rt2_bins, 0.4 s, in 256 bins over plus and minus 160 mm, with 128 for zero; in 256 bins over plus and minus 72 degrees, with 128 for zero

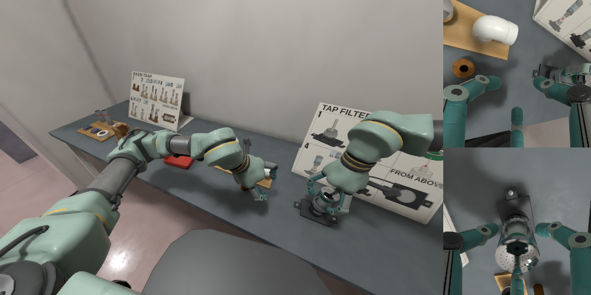R 429 -225 91, 0 0 -100, -59 81 0, 58, tips 0 -37 146, 32 18 146, -31 18 146. L 423 -34 109, 34 -51 -79, 43 -66 61, 52, tips 0 34 147, 29 -17 146, -30 -17 147. Base. Head 15 40. Camera 108 21 503, 74 20 -64, 26 -97 0

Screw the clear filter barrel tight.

0 128 128 128 128 128 210 150 128 128 128 128 128 129 128 128 128 128 128 128 128 128 128 162 128 128 128 128 128 128 128 128 128 128 128 128 128 128
